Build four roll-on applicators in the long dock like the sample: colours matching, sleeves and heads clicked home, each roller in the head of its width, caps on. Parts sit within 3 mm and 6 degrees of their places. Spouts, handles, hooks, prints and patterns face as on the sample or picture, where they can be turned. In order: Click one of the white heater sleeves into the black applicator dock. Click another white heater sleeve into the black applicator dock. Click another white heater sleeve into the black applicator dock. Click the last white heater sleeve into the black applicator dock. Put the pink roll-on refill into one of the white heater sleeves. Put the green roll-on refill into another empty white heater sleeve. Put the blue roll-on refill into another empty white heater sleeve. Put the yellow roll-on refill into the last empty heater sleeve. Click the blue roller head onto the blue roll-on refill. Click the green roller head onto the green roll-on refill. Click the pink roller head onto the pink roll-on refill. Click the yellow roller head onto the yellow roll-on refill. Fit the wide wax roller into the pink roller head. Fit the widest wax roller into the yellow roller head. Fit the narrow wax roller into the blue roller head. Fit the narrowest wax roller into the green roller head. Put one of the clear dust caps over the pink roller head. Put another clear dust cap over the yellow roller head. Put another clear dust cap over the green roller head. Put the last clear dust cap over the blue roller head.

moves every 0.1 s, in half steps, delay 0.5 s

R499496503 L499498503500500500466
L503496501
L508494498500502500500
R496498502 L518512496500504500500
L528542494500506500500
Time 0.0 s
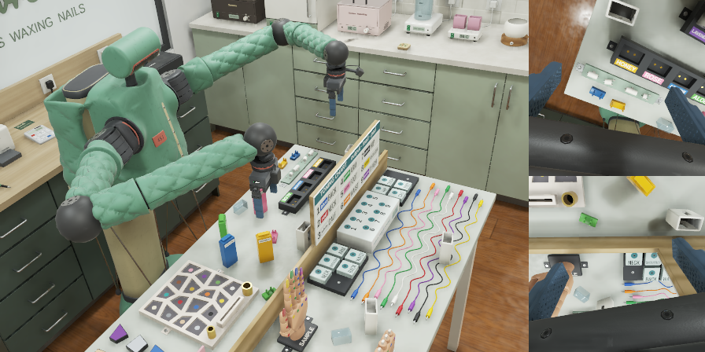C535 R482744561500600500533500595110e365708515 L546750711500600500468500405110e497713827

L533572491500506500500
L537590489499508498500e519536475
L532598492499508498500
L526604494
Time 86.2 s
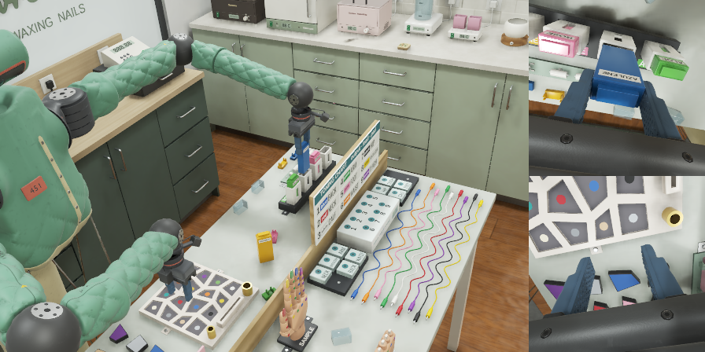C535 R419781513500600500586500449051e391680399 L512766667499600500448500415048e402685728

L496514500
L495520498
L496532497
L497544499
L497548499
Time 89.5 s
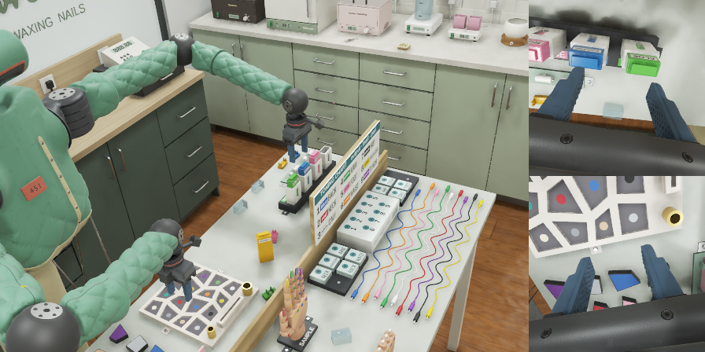C535 R418781513500600500586500449051e391680399 L506766655500600500439500421067e404685727

L454522400500524500500
L455522399499526498500
L456524401498524501500
L454528402498524501500
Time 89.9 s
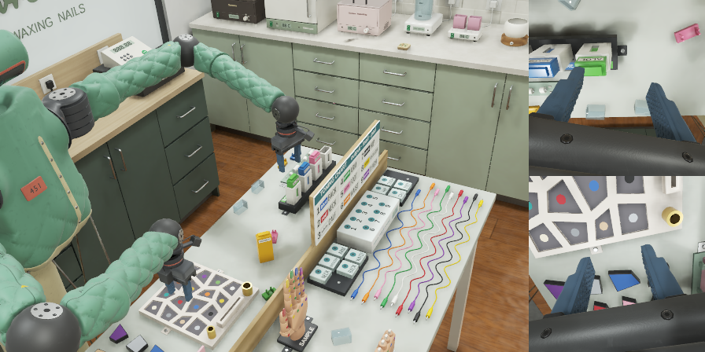C535 R419781513500600500586500449051e391680399 L498764635501600500426500433067e409686723

L454530400500524500500e563514442
L458530405500524500500e564514437
L461530412500522500500e562516434
L465532426500518500500e552522441
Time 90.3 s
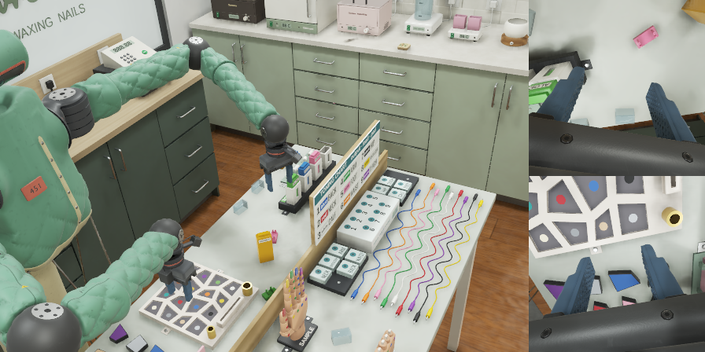C535 R419782513500600500586500449051e391680399 L489769614501600500415501447067e419687716

L473528442500514500500e543518449
L481524465498510501500
L490516483
L495504494
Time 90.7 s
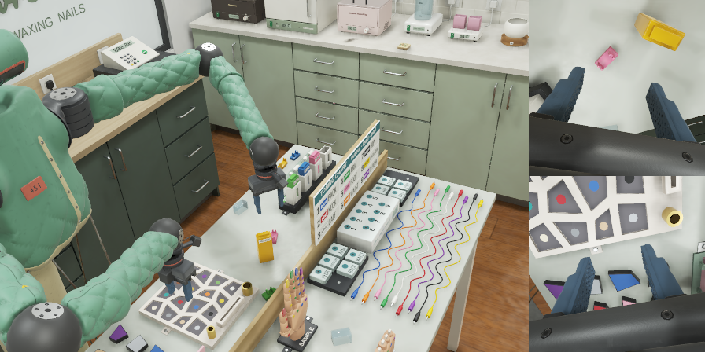C535 R419781513500600500586500449051e391680399 L480776593500600500407500463067e431689705

hold
hold
L497498499
hold
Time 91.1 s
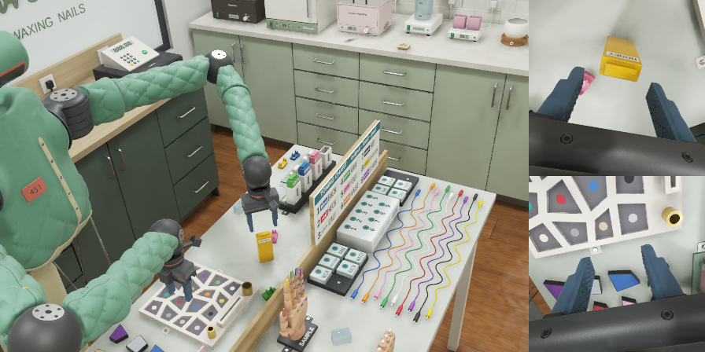C535 R419782513500600500586500449051e391681399 L475783581500600500404500474067e438692697

hold
L496498500
hold
hold
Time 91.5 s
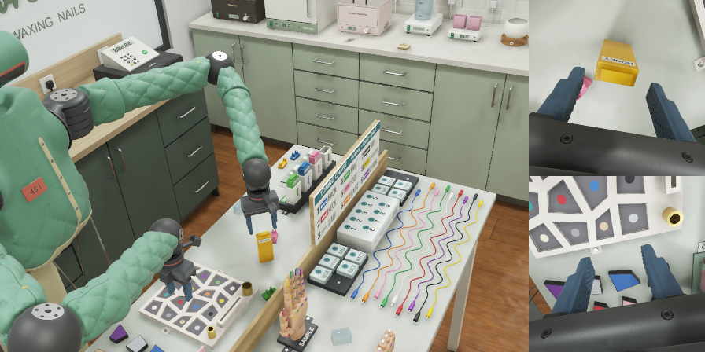C535 R418781513500600500586500449051e391680399 L475784580500600500403500474067e439693696

hold
L497510499
L497526499
L498534501
L500534500
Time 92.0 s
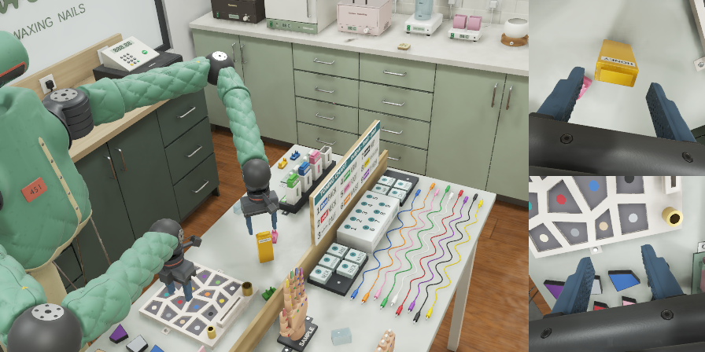C535 R419781513500600500586500449051e391680399 L475784580500600500403500474067e439693696

L499526498
L497518499
hold
hold
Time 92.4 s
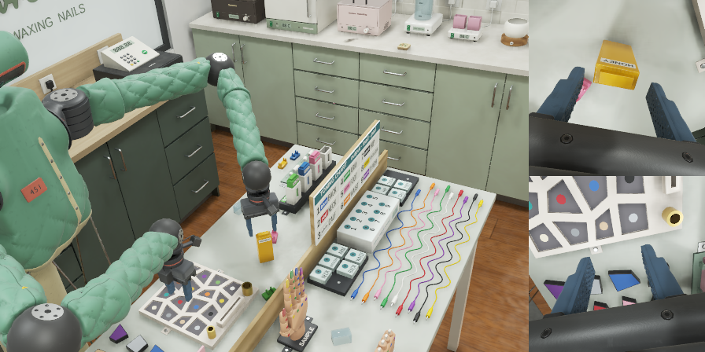C535 R418781513500600500586500449051e391680399 L475787580500600500403500474067e439694696

L497496499
hold
L497498499500500500475
hold
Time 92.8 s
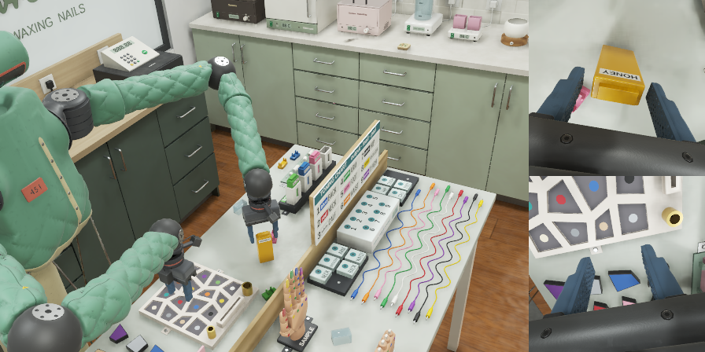C535 R419781513500600500586500449051e391680399 L475793580500600500403500474067e440697695

hold
hold
hold
hold
L497496499502500499493
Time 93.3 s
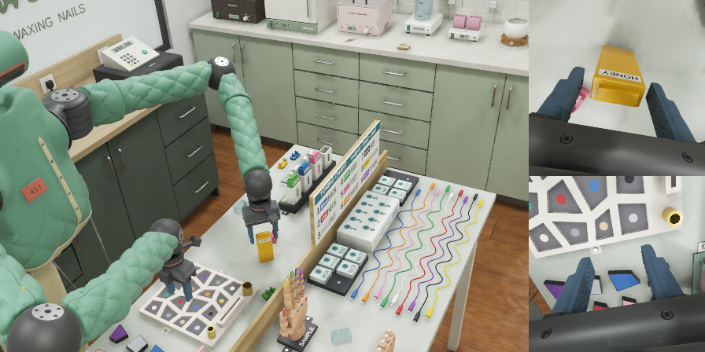C535 R419781513500600500586500449051e391680399 L475794580500600500403499474066e439697695

L497496499502500499504
hold
hold
hold
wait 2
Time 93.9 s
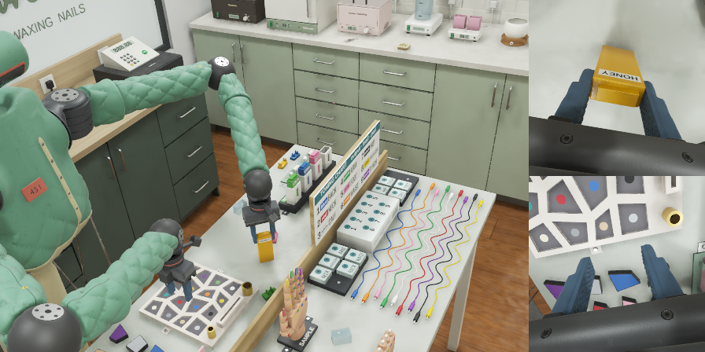C535 R419781513500600500586500449051e391680399 L475794580500600500403500474048e440697695

hold
hold
L496494497
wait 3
L499474503499498498500
L502450508e496482506
L507430519500496500500e492468515
L513420532500494500500
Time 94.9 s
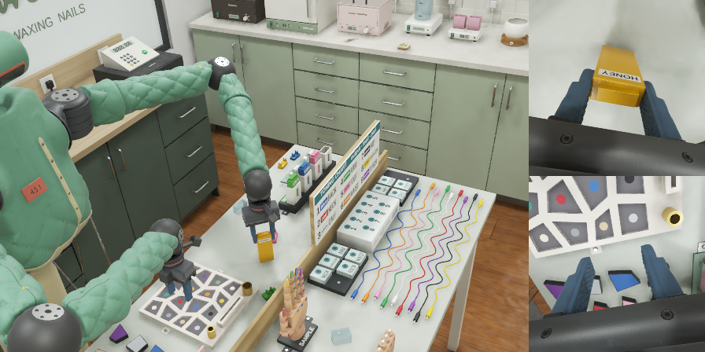C535 R419781513500600500586500449051e391680399 L475794580500600500403500474048e440697694

L520422548500492500500
L529428562500490500500
L535436576501486502500
L540444585501484502500
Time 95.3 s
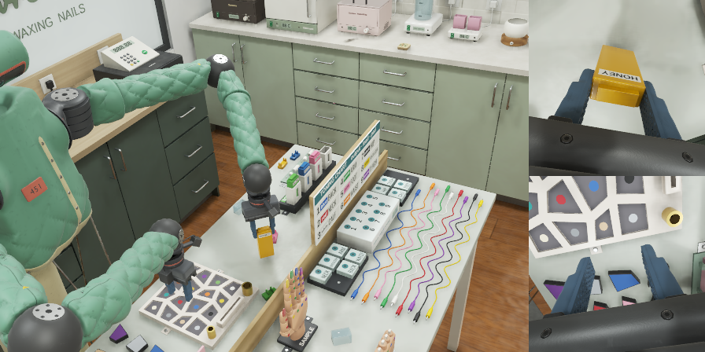C535 R419781513500600500586500449051e391680399 L475787581501600500404501473048e438695696

L542452591500484500500e460482538
L544458594502482499500
L545462596502482499500
L545468596502482499500
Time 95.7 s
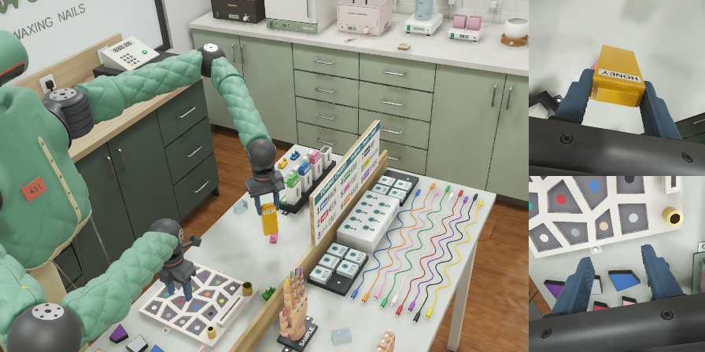C535 R418781513500600500586500449051e391680399 L481772593500600500406500467048e432689705

L546472600500482500500
L546476600500482500500
L546480598502482499500e481496516
L546480598501484497500e485494511
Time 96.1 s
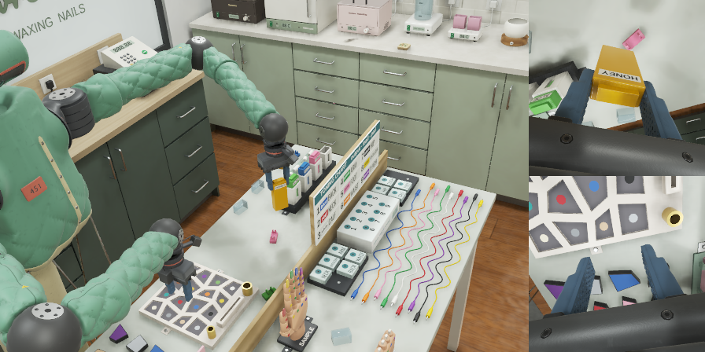C535 R419781513500600500586500449051e391680399 L490763613500600500411500455048e421685715

L546480600501484497500e488496508
L545484601500482500500e492500506
L545486596500482500500
L546488598502482499500
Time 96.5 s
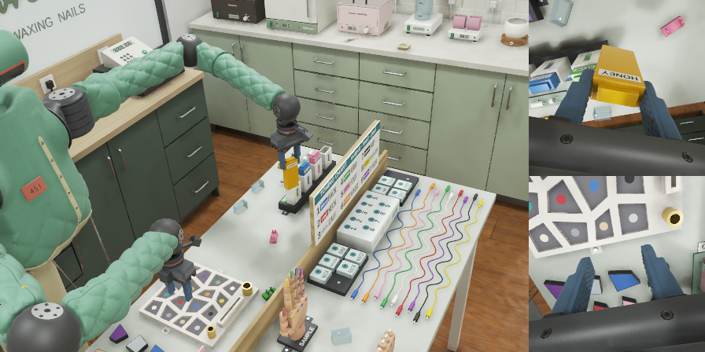C535 R419781513500600500586500449051e391680399 L500758634499600500417499444048e412685722

L547490602502482499500
L547492602502482499500
L546496598502482499500
L545502596502482499500e525498486
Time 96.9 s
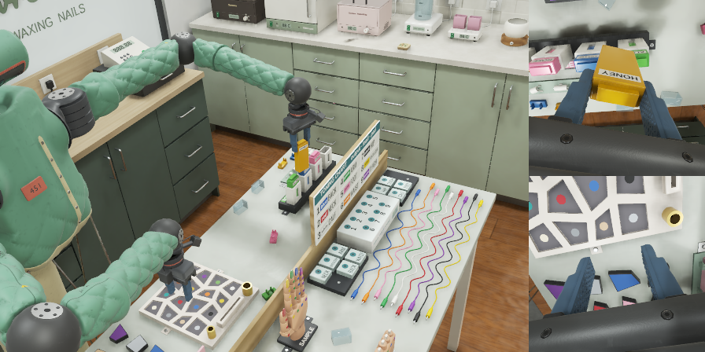C535 R418781513500600500586500449051e391680399 L511755655499600499425499433048e406684725

L544510594500482500500e529498482
L539516583500484500500e534502478
L531528572502488499500
L522536552501492497500
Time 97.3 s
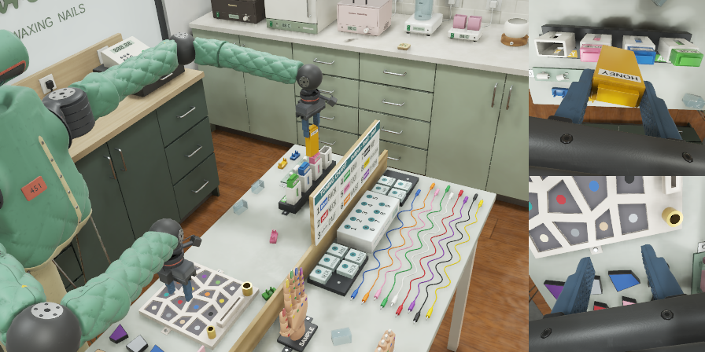C535 R419781513500600500586500449051e391680399 L521754677499600500435500424048e404684726

L513536529501494497500
L504528514
L499512503
hold
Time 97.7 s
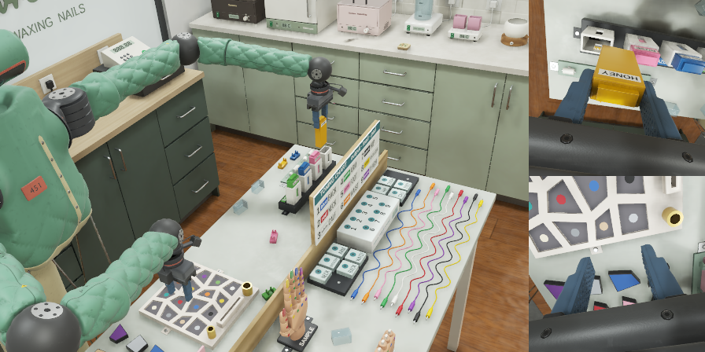C535 R419782513500600500586500449051e391680399 L531758697499600499445499417048e407684725

hold
hold
hold
L497502499
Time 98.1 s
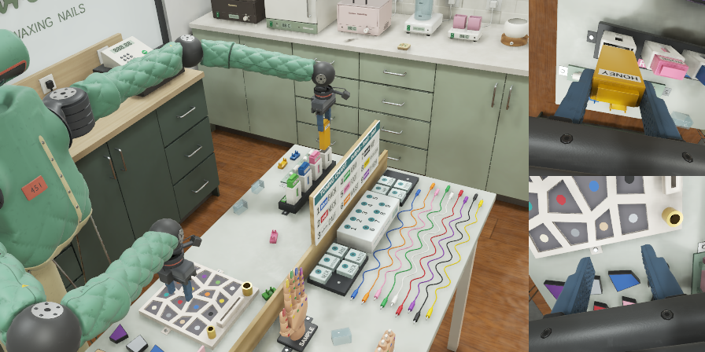C535 R419781513500600500586500449051e391680399 L534766703500600500448500415048e409686723

L495506498
L495508498
L495506498
L497512499
L497520499
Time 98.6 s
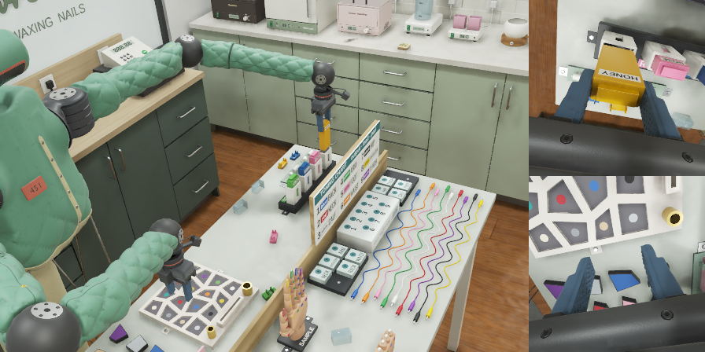C535 R419781513500600500586500449051e391680399 L534766703500600500448500415048e409686723

L497532499
L497542499
L497546499
L496548497e529512478
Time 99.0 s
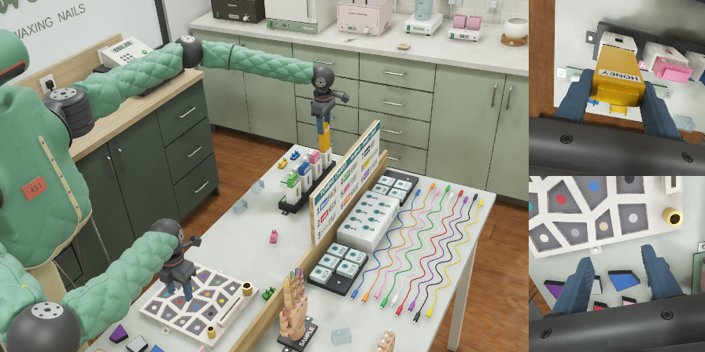C535 R419781513500600500586500449051e391680399 L533769703500600500448500415048e409687723

L496544497
L496534497
L497524499
L497514499
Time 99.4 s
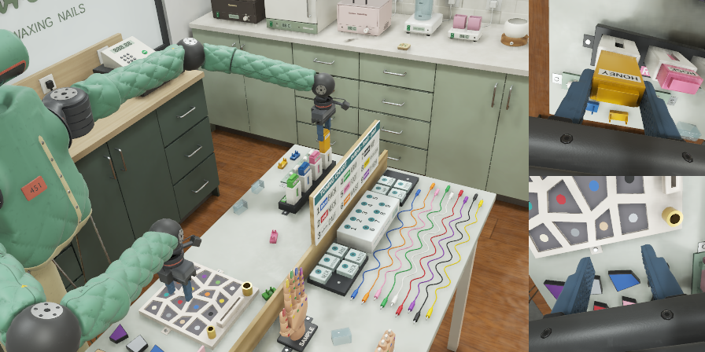C535 R419781513500600500586500449051e391680399 L533777703500600500448500415048e411688722

L497504499
hold
hold
L496498497500500500518
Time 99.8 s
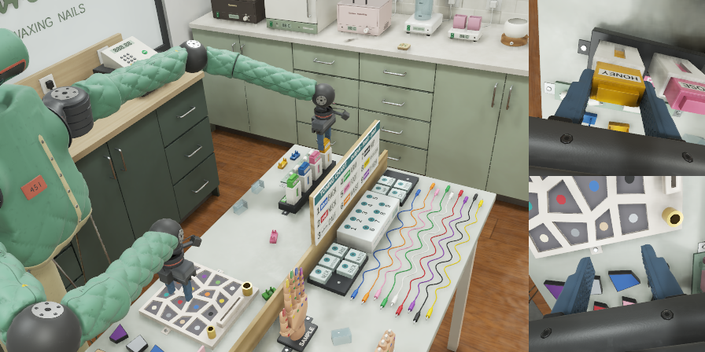C535 R419782513500600500586500449051e391680399 L533787703500600500448500415048e413690721

hold
hold
hold
hold
L496494500
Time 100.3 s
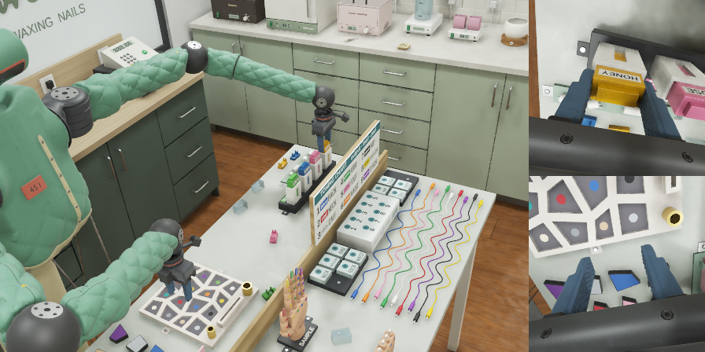C535 R418781513500600500586500449051e391680399 L533789703500600500448500415048e413691720

L496482500
L497462499
L496442500
L491432504
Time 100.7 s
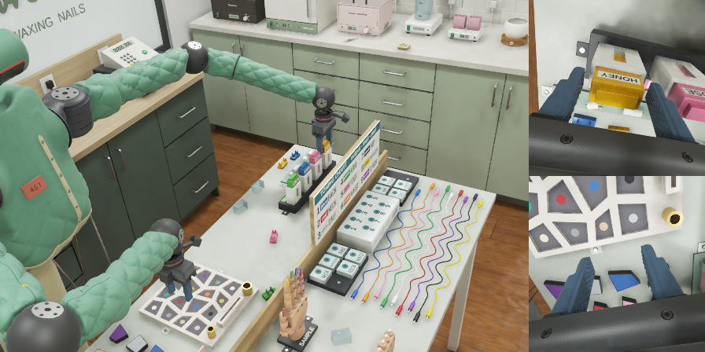C535 R419782513500600500586500449051e391680399 L533789703500600500448500415066e414691720

L484442512
L471470522500502500500
L456502538
L444530550500504500500
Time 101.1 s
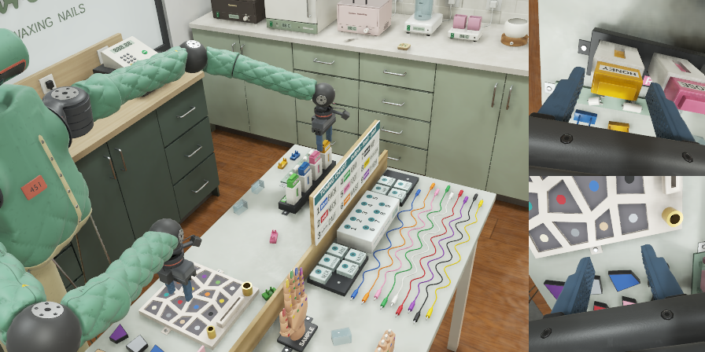C535 R419781513500600500586500449051e391680399 L533785703500600500448500415066e413690721

L436548561500506500500
L433554560
L433556560500504500500
L434560557500504500500
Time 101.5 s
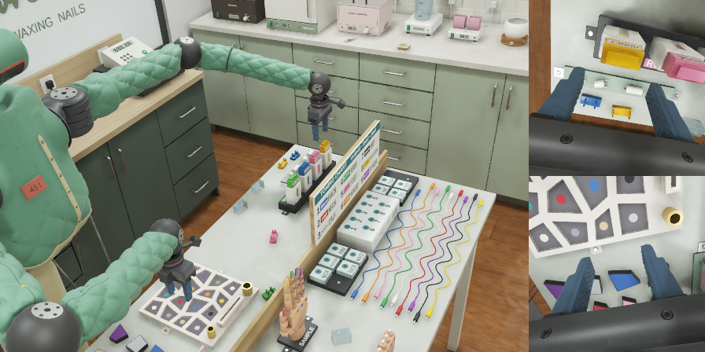C535 R418781513500600500586500449051e391680399 L529776707500600500447500415066e407688724

L441564549500504500500
L456562538
L470554525500502500500
L484536512
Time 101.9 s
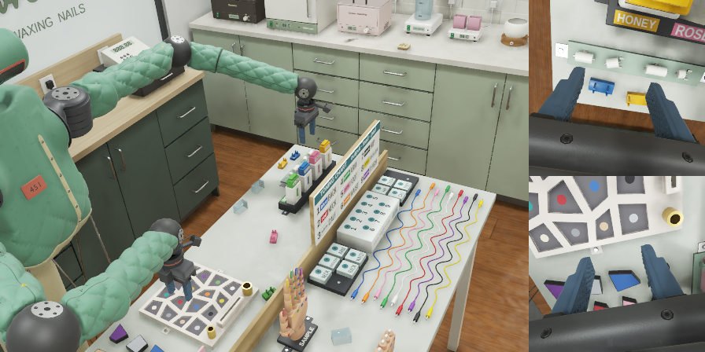C535 R418781513500600500586500449051e391680399 L516787719500600500444500417066e397688730

L493522503
L496506500
hold
hold
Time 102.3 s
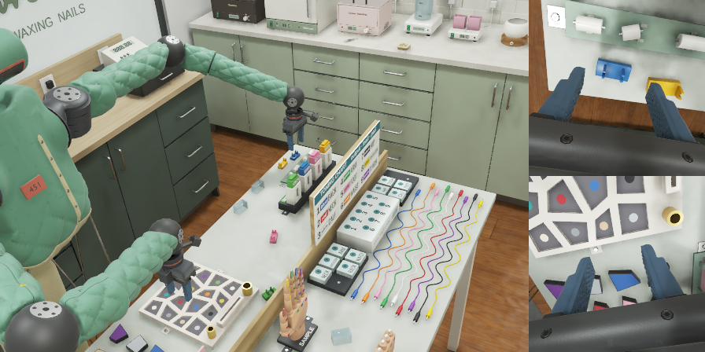C535 R418781513500600500586500449051e391680399 L505801729500600500442500418066e391689733

hold
hold
hold
L498496496
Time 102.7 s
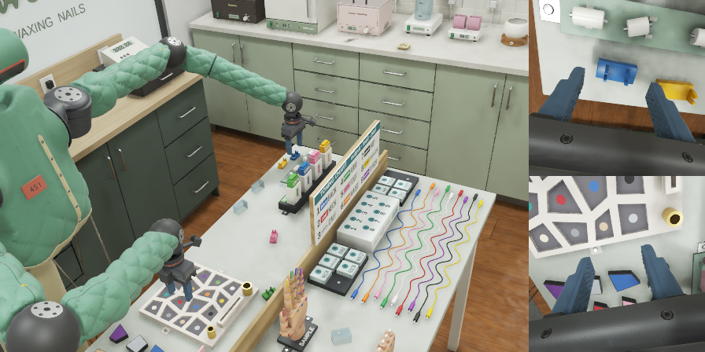C535 R419782513500600500586500449051e391680399 L504806731500600500442500418066e391690733

hold
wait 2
L497508499
L497524499
L497532499
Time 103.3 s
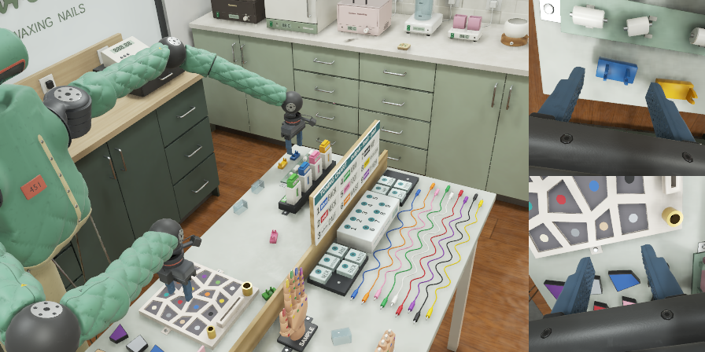C535 R419781513500600500586500449051e391680399 L504806730500600500442500418066e391690733

L496532502
L496526502e530508484
L497516499
L499504498
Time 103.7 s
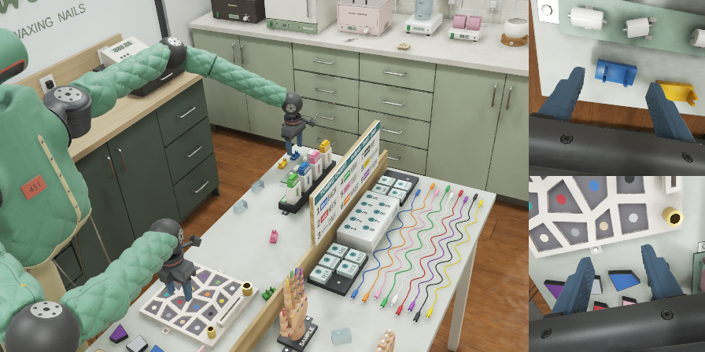C535 R418781513500600500586500449051e391680399 L504807730500600500442500418066e392690733

hold
hold
hold
L497494499500500500460
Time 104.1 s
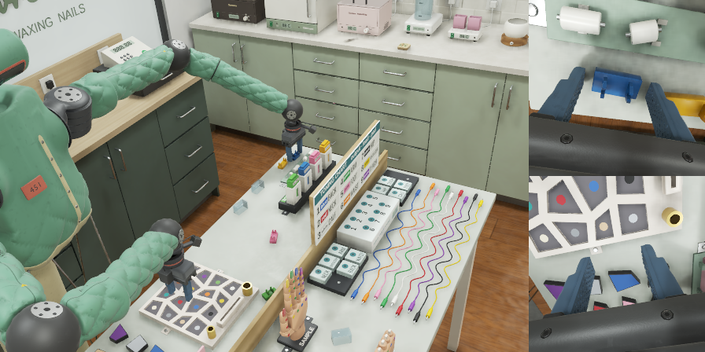C535 R419782513500600500586500449051e391680399 L504815731500600500442500418066e395692731

L497494499500500500460
L497496499502500499460
L497496499502500499490
L497496499500500500490
L497496499500500500490
